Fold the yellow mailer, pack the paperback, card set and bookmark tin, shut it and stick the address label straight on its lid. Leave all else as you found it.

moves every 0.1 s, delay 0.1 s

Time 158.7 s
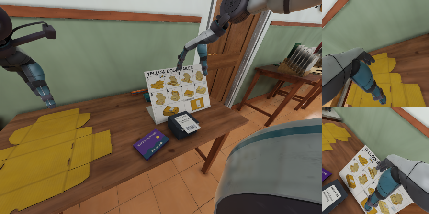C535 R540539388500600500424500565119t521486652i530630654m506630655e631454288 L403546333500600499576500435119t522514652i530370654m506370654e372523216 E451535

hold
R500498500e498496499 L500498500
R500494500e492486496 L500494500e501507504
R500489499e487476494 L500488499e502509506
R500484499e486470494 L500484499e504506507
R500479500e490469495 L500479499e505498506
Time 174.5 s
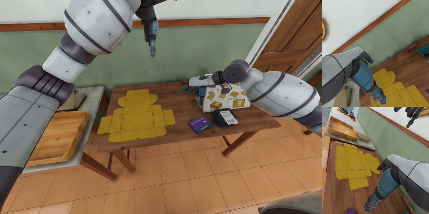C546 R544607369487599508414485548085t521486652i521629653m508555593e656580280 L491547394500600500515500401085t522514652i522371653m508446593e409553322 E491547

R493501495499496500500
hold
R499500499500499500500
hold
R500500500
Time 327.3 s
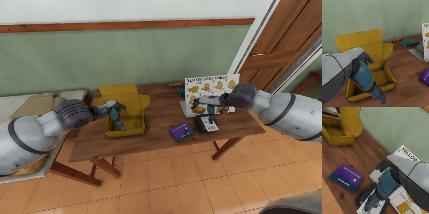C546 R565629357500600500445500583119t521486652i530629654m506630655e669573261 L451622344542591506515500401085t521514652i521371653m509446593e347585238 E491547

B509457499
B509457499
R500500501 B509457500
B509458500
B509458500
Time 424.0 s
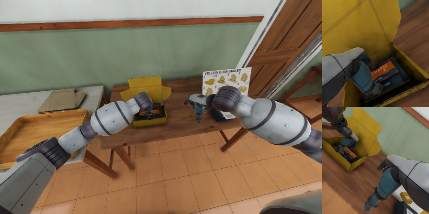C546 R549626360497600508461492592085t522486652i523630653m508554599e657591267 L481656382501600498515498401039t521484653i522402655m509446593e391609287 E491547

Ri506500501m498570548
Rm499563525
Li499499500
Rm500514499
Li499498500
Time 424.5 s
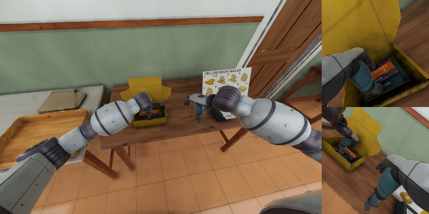C546 R549626360497600508461492592119t522486652i529630653m506627655e657591267 L481656382501600498515498401039t521484653i521402655m509446593e391609287 E491547

Li500498500
hold
hold
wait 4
R484493498t500506501i500496501m500498500 L500487500
R467485495t500509501i500492501m500495500 L499473500t500498500i500501500
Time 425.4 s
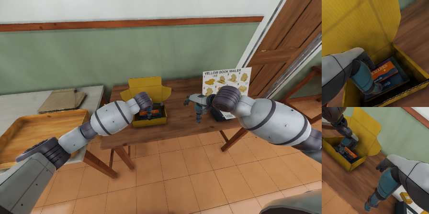C546 R548625359497600508461492592119t522487652i529629654m505630654e656592269 L481654382500600498515498401040t521484653i521400655m509446593e391609287 E491547

R450478493501501500500t500512501i500490501m500492500 L495460500501503501500t500495500i500506500e490482507
R444475492t499511500i500489500m500490500 L489460498501508502500t500491500i501509500
R439473491502501500500t499511500i500490500m500489500 L478465496503518503500t500489500i501511500
R437472491502501501500t499511500i500490500m500489500 L469475494504526505500t500496500i500504500
R436472491t500511500i500490500m500489500e436520552 L462482492506530506500t500502500
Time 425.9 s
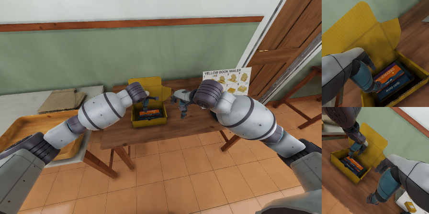C546 R520613355496599510463489592088t521505653i529612655m506615654e632609289 L473637381495600502493502400025t521474653i522410655m509446593e379598285 E491547

R437470494501501500500t500511500i501489500m500489500e432512554 L461483492506531505500t500501500i500502500
R440470504501502500500t500511500i501489500m500489500e431504552 L460484492506532505500i500501500
R444469517501502500500t500511500i500489500m500488500 L460483493506532505500t501493499i501507499m500500499
R455470535502502501500t500509500i500489500m500488500 L461484492505532506500t500499500i500501500m499500500
R466472548t500509500i500488500m500489500 L461484493505532506500
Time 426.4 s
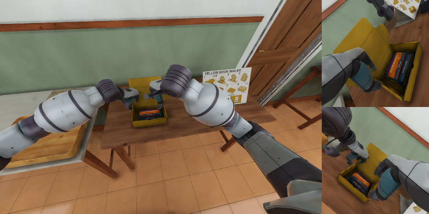C546 R492597360496599512465487593054t521521653i530595655m506597654e599610314 L453629378490598518442508419022t522472653i522414654m509446592e358583271 E491547

R479476557502501501500t500508500i500488500m500489500 L462484495505532505500t500495499i501505499m500500499
R488479559502501501500t500509500i500495500m500490500 L463483498506531505500t500499500i500500501m500500501e477468479
R493483556502501501500t500502500i500496500m500495500 L467484503505531505500t500498500i500502500
R495485551502501501500t500502500m500496500e489482516 L470484507505531505500i499497501m500500501
R495487546502501501500t500499500m500500501e490483514 L477488508507531503500
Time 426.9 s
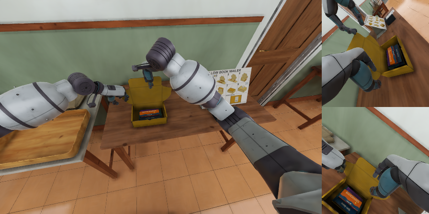C546 R483587388495599514467485593035t521530653i530584655m506585654e587600326 L436620378494594532408507462021t522471653i523414655m508446593e348569262 E491547

R496488542502501501500t501506499i500496499m500498500 L482492508510530500500
R497489536502501501500t500502500i500499500 L486494508511530498500
R498492530t500503499i500498499 L486494508511530497500
R499495519t500507499i500496499m500496499 L488494510511531497500
R501498509t500500501i500501500m500499500 L489494512511531498500
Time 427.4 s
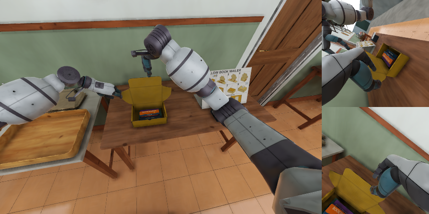C546 R481582404495599515468484593027t521534652i530581654m506583654e582594331 L429616382518586547402512516021t522471653i522413655m509446593e350574263 E491547

Rt500499501m500501500 L490495513511530498500
L491494514511530498500e519505528
L491495515511530498500
Rt500499500 L492494517511530499500
L492496518511530499500
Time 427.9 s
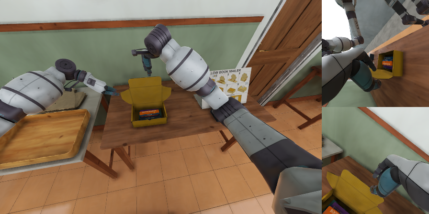C546 R481582405495599516468483593029t521533653i530583654m506584654e582594330 L426612389547575547424507565021t522471653i522413655m509446593e360577277 E491547

L494495519511529499500
L496497513507520500500
hold
R500500499
hold
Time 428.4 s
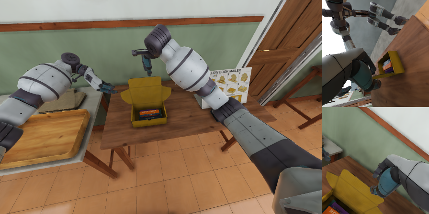C546 R481582404495599516468483593030t521533653i530583654m506584654e582594330 L424610394561569539446501584021t522471653i522413655m509446593e369576288 E491547

hold
Lt500501500i500498500
Lt499509502i501489502m499499512
Lt500521503i502476502m498490535
Lt500535500i505468500m497458556
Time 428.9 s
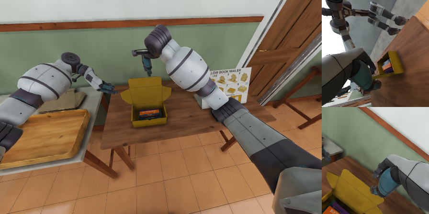C546 R481582404495599516468483593030t521533653i530583654m506584654e582594330 L424610394560570539446500584036t521480655i523401657m508446607e369576288 E491547

Lt501530498i502471497m498435548
Lt500521497i506482497m499441526
Lt500511497i504491497
Lm500482500
hold
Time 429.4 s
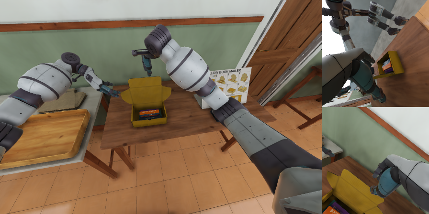C546 R481582404495599516468483593030t521533653i530583654m506584654e582594330 L424610394560570539446500584118t521513652i530372654m506376655e369576288 E491547

hold
Li500500501
Li500501501
Li500500501
hold
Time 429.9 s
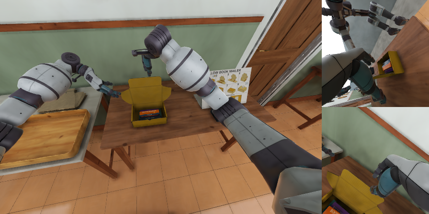C546 R481582404495599516468483593030t521533653i530583654m506584654e582594330 L424610394560570539446500584119t521514652i530371654m505370655e369576288 E491547

hold
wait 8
R500515499498500499500t500502500i500499500m500499500
R500529499495500499500t500504500i500497500m500496500
R500536498494499498500t501505499i500498500m500499500
R500529499495499498500t500501500i500500501
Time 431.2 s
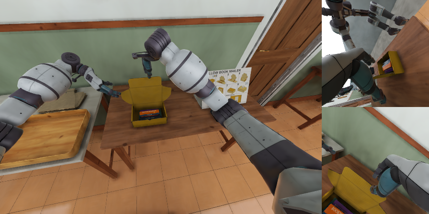C546 R481589404496599512468488594026t521535653i530581654m506582654e582598328 L424610394560570539446500584119t521514652i530372654m505370655e369576289 E491547

R500517499497500499500i500501500m500501500
Rt500505499i500497499m500498499
Rt500501500i500498500m500499500
Rt500502500i500497500m500496500
Rt500502501i500497501m500496501
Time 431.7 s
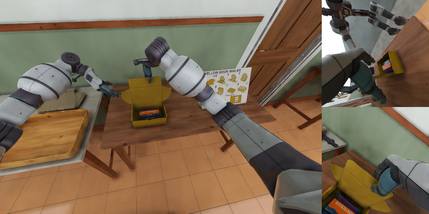C546 R481595404497600508468491594021t522539653i530579654m506581654e582599328 L424610394560570539445500584119t521514652i530372654m505370655e369576289 E491547

Ri500495500m500496500
Rt500504500i500495500m500495500
Rt500505500i500494500m500495500
Rt500505500i500495500m500495500
Rt500505500i500494500m500495500
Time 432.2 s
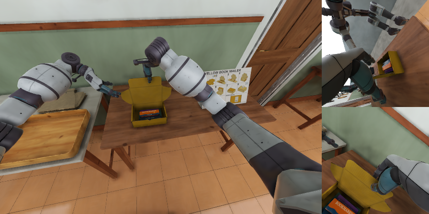C546 R481595403497600508468492594010t522543653i530572655m506574654e582599327 L424610394560570539446500584119t521514652i530372654m505370655e369576288 E491547

Rt500505500i500494500m500495500
Rt499505500i500494500m500495500
Rt499500500i500499500m500495500
R500501500t500505498i500495498m500499499
Rt501511496i499491497m500499499
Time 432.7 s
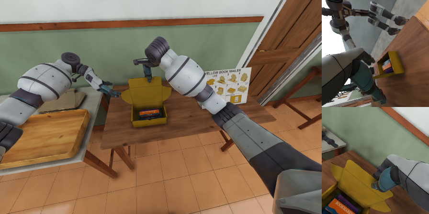C546 R481595404497600508468491594001t522546654i530568656m506566655e582599328 L424610394560570539446500584119t521514652i530372654m505370655e369576289 E491547

Rt502517494i499487495m500498498
Rt502517494
Rt501517494i500487494m500497498
Ri500487495
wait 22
Ri498486495m501498500
hold
hold
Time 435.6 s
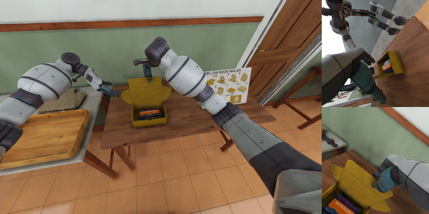C546 R481596403497600508468491594000t522548653i530567655m506565653e582599327 L424610394560570539446500584119t521514652i530372654m505370655e369576288 E491547

hold
hold
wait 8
R501501495506500502500 L498500497t500492502i500502501m500501500e495497497
R502502490514500504500e521515485 L496500494t500489502i500505501m500505500
R504504483521499507500 Lt500486501i500509500m500508499
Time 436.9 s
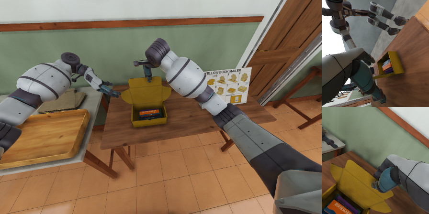C546 R482595402494598516469483593000t521548653i529567655m506565653e585602325 L424610393560570539445500584114t522508653i530375655m505372655e367575287 E491547

R505507479526499508500 Lt500488500i500510500m500511500
R505511477529500510500t502516495 Lt500490500i500509500m500511500
R505516478530500510500 Lt500490500i500509500m500511500
R505522479530499510500e529544442 Lt500490500i500510500m500511500
R504528481529499509500e522545438 Lt500489500i500510500m500511500
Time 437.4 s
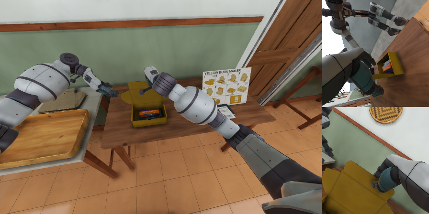C546 R483598394480577560475437573000t522551652i529570656m506567654e601621304 L423610393560569539445500584080t522490653i530390655m506389654e367575287 E491547

R503533485527499509500e512546435 Lt500489500i500510500m500511500
R502536490525500508500e500545435 Lt500490500i500510500m500511500
R500535495521500507500 Lt500492500i500511500m500511500
R500530498517500506500 Lt500492500i500511500m500511500
R499523499511499504500t501515494i501485494 Lt500502500i500501500m500503500
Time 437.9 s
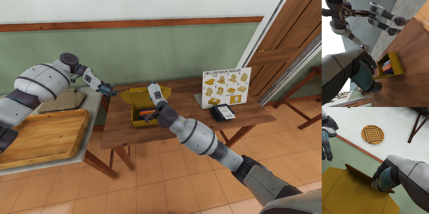C546 R484608388471544585486410542000t522549653i529569656m506569655e600640275 L423610393560570539445500584050t522476653i529407655m506406655e367575287 E491547

R499515501t501512496i500489496m500496498 Lt500497499i500504499m500502499
R499501504495500498500t500505499i500496499m500497500 Lt500501500i500503500m500501500
R498489506486500496500t500501500i499500500m500499500 Lt500496500i500506500m500505500
R498479510479500494500t500500499m500499500 L500501502t500496500
R497476510476500492500i499500500m500500499 Lt500498500m500501500
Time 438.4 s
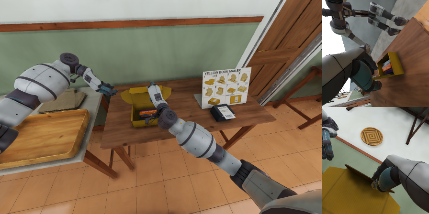C546 R484606390472552581484415550002t522548654i529571656m506570655e601637280 L423610392560570539445500584042t522474653i529412655m506411654e367575287 E491547

R498474507477500492500t500499500i500501500m500501500e505459559 Lt500492499i500506499m500502500
R498475500479499493500t500497500i500503499m500503500 Lt499500500i501500500m500501500
R500473491483499494500t500493500i500508498m500507500 Lt500498500i500501500
R503473484488498495500t500490500i500508499m500509500 Lt500502500i500497500m500501500
R514482488495489492500t500489500i501509499m500510499
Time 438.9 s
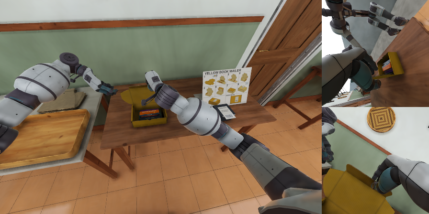C546 R484594387480577560474437573014t522542653i529577655m506576655e602621302 L423610392560570539446500584037t521471653i530414655m506412654e367575287 E491547

R525493498501479487500t500488500i501508500m500511500
R535500506504474485500t500490500i501508500m500509500e575442498 L502500500
R536501507505472485500m500505500
R534501506505472486500
R532501506504472486500
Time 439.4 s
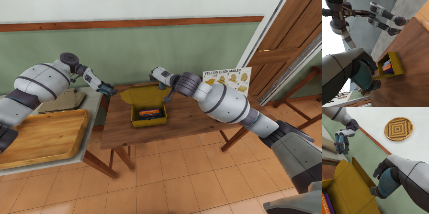C546 R498593387476580556432445549038t522529653i530587655m506587654e632594302 L424610392560570539446500584038t521471653i530413654m506413654e366575287 E491547

R528501507504474487500
R526501509503477488500
R523503509503479489500
R522503510503480490500
R520505510503480490500
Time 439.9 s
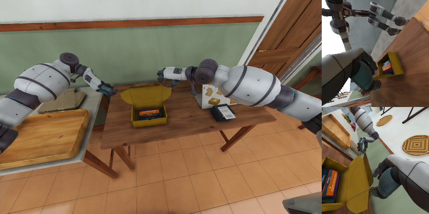C546 R511595391473581551409461514038t522529653i530588655m506587654e646567302 L424610392560570539445500584038t521471653i530413654m506413654e367575287 E491547

R518505511503480490500
R516506511504479491500e494507504 L500500500
R515507511505478493500e490520504
R516510512507475496500e487528505
R516511513509472498500 L501501500
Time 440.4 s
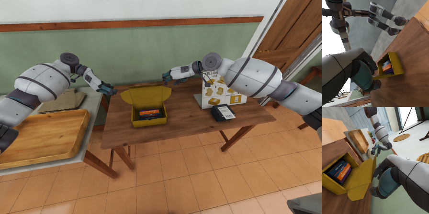C546 R519598395465581547407475475038t522529653i530588655m506587654e644570304 L424610392560570539445500584038t521471653i530413654m506413654e367575287 E491547

R516512515510470499500
R514512516511470499500
R513514517510470499500
R511515518510470498500e468506526
R510515520510470498500e464500530
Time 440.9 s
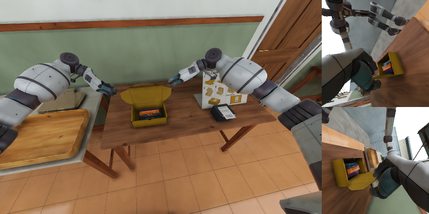C546 R525603402442573537434484427038t522529653i530588655m506587654e631578312 L424610392560570539445500584038t521471653i530413654m506413654e367575287 E491547

R509516520510471498500e461497531
R509518520510471498500e458495532
R508516519510473498500
R504512513506482498500
R501506506
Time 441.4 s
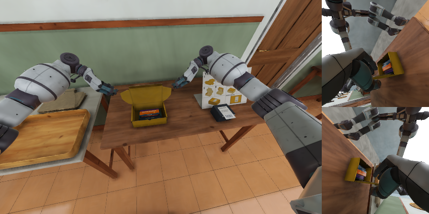C546 R528609410429568518474499403038t522529653i530588655m506587654e613576326 L424610392560570539445500584038t521471653i530413654m506413654e367575287 E491547

hold
hold
hold
hold
hold
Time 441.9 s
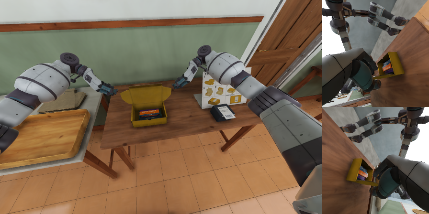C546 R528610410430569518475499403038t522529653i530588655m506587654e612576327 L424610392560570539445500584038t521471653i530413654m506413654e367575287 E491547

R499502501 L500501501
hold
R500501501
hold
hold
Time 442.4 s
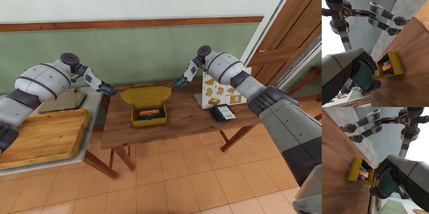C546 R528610411430569518474499403038t522529653i530588655m506587654e612576327 L424610393560570539446500584038t521471653i530413654m506413654e367575287 E491547

hold
R492509497501499499500i500499500 L509509501t500498500i500502500m500502500
R484517495t500505499i500496499m500499500 L517517502500501500500t500496500i500503500m500501500
R479522493500498500500t500501500i500498500 L522523502500502500500t500500501i500501500
R481519495500499500500t500502500i500498500 L520520503500502500500t500499500i500501500m500501500
R483517495500499500500t500507499i500495499m500498499 L519518502500502500500t500492498i500505499m500504499
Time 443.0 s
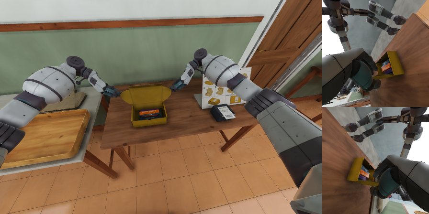C546 R522616409430570517476500403034t522531653i530585655m506587654e609580327 L430617393561569538447500585035t521470653i530415654m506414654e371579289 E491547

R486514495500499500500t501513498i500491498m500496499e495505501 L515515502t500499500i501500500m500501500
R492508497t500499500i500501500m500501500 L509508501i500499500
Rm500500501
R500500500 L500500500
Rt500499501i500499501 Lt500499500i500501500m500501500
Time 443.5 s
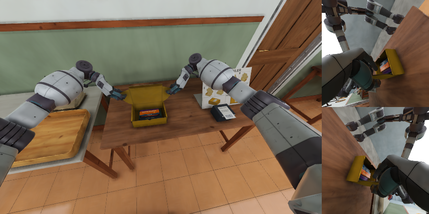C546 R517621407430570516477500403031t522533652i530584654m506586654e608581327 L436622394562570537448500585033t521468653i530415654m506415654e373581290 E491547

Rt500503501i500496500m500496500 Lt500495500i500504500m500504500
Rt500504500i500495500m500495500
Rt500505500i500494500 Lt500496500i500504500m500504500
Rt500505500i500495500m500495500 Lt500496500i500504500m500504500
Ri500495500m500495500 Lt500496500i500504500m500504500
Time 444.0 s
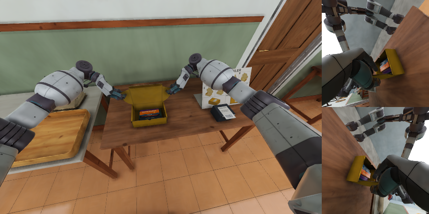C546 R517621407430570516477500403023t522536653i530578655m506581654e607581327 L436622394562570537448500585024t521464653i530419654m506420654e373581290 E491547

Rt500504500i500494500m500495500 Lt500496500i500504500m500505500
Rt499504500i500494500m500495500 Lt500496500i500504500m500505500
Rt499504500i500494500m500495500 Lt500496500i500504500m500505500
Rt500504500i500494500m500495500 Lt500496500i500504500m500505500
Rt500505500i500494500m500495500 Lt500496500i500504500m500505500
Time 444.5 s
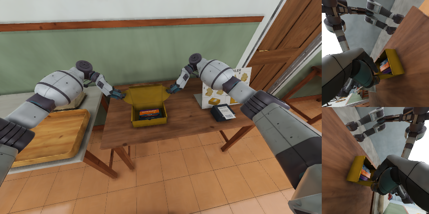C546 R517621407430570516477500403009t521542653i530570655m506573655e607581327 L436622394562570537448500585011t522458653i530426654m506427654e373581290 E491547

Rt500505500i500495500m500498500 Lt500498500i500504500m500505500
Rt501506498i500495498m500498499 Lt500501500i500504500m500499500
Rt502519492i499488494m500494496 Li500504500
Rt504531486i499480490m500489494 Li500505500m500499499
Rt504533485i499479489m500488494 Li500505500
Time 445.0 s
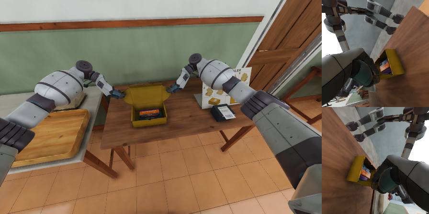C546 R517621407430570516477500403000t521547652i529564654m506571654e607582327 L436622394562570537448500585007t521458654i530431655m506428655e373581290 E491547

R500499500i500478489m501488494 Lt501492498i500503499m500503499
Lt502478493i500511495m501507498
Lt504466486i499517491m501511495
Rt505532485m500489495 Lt504466484i499520489m501512494
Lt504467485i499521490m500513494
